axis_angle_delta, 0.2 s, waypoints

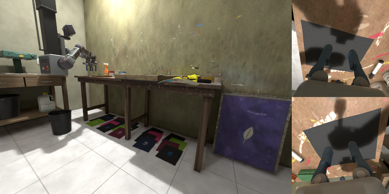R 453 -68 811, 0 0 -100, -100 0 0, 36. L 453 63 811, 0 0 -100, 100 -1 0, 36. Base. Camera -572 -1565 770, 84 50 -20, 52 -85 3

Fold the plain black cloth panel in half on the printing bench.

right position: -0.1 0.2 -1.7; rotation: -0.50 0.37 -0.78 0.6
left position: -0.1 -0.3 -1.7; rotation: -0.47 -0.54 0.70 0.4
base: 0.0 0.0 0.0
